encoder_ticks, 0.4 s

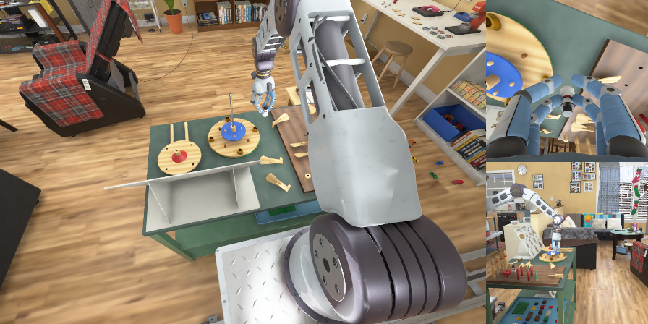R joints 5 62 70 -4 55 70, 897 -73 117, -12 -4 -99, 29 -96 1, 13, tips 18 -14 147, 18 14 146, -18 15 147, -18 -15 147. Torso joints 504. Base. Camera 230 174 703, 55 -13 -82, -22 -98 0
2106,2755,2840,2004,2676,2847,13,18,-14,147,18,14,146,-18,15,147,-18,-15,147,504,0,0,2048

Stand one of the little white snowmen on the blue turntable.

2024,2747,2840,2085,2689,3276,13,18,-15,146,18,15,147,-18,10,146,-18,-10,146,504,0,0,2048
